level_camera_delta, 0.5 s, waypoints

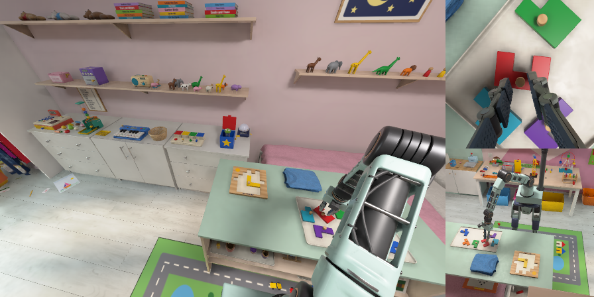R 552 745 426, 17 97 17, 74 0 -68, 26. Base. Camera 812, 0 61 79, 100 0 0

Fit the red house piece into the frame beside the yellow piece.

R500524500500500500500 B500500500
